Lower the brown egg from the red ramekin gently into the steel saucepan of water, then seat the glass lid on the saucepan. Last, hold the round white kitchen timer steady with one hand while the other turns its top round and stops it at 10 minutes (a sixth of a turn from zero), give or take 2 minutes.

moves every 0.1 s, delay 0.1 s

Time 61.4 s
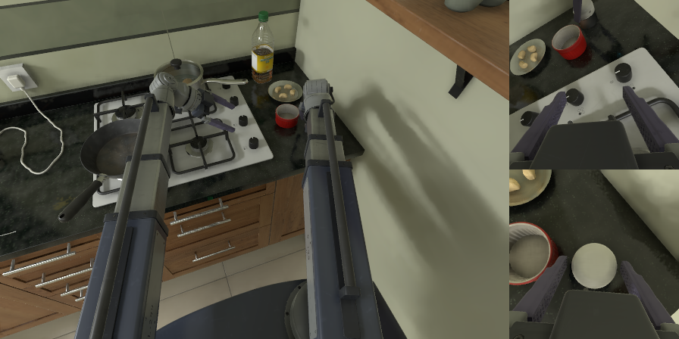C554 R557665433520587546592500460075e543611379 L485652422572566520503525403080e442611385

R500496499 L500496499
R500490499e501492499 L500490499e500492500
R500482499e500484499 L500482500e500484500
R500474499e500479498 L499474500e498479500
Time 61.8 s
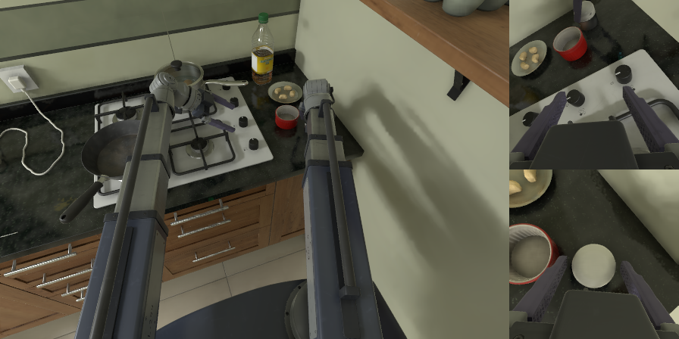C554 R557665433520587546592500460075e543612379 L485652422572566520503525403080e442612385

R500470499e499477496 L499470499e497477499
R499469500e499477496 L499470499e498477498
R499471500e499477498 L500472499e499477499
R500477499e501478502 L500478500e502478500
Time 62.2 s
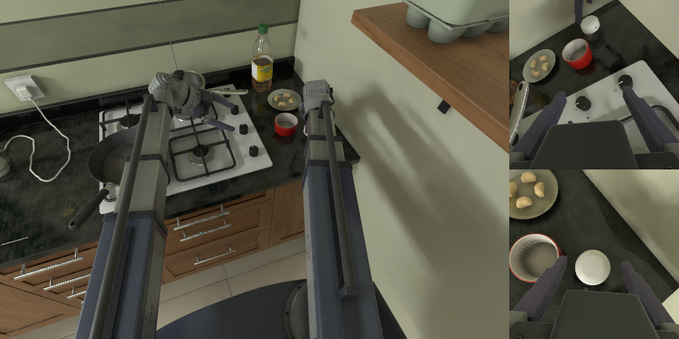C554 R557664433520586547592500460075e543612378 L485651422573565520504526403080e441612385

R500486499e502484503 L500487499e503484500
hold
hold
hold
